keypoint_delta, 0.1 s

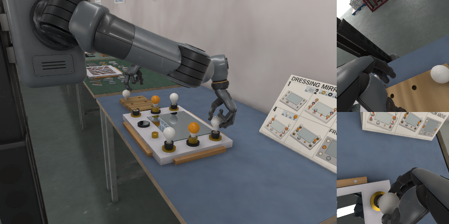R 198 397 932, -41 91 8, 85 41 -34, 35, tips 16 18 123, 26 72 124, 6 68 124, -13 40 64. L -177 371 1359, 17 98 12, 71 -20 67, 67, tips 17 -5 123, 27 -89 124, 6 -88 124, -13 -40 67. Base. Camera 507, 0 36 93, 100 -1 0

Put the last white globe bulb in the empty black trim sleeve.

R492500481536506543494494528t502519496i499490498m500490497r500500497 L477504541469508509495496484t500501500i500500500m500500500r500500500 B500500500
